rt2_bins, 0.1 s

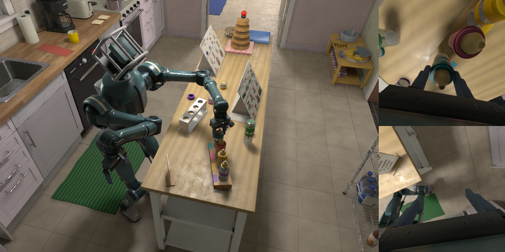R 348 -395 254, 0 -1 -100, 16 -99 1, 110. L 552 199 135, 1 0 -100, -48 -87 -1, 55. Base. Camera 1091 -897 1297, -42 61 -67, 83 56 0

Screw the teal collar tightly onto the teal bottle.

0 128 128 128 128 128 128 0 128 128 128 128 128 128 154 128 128 128
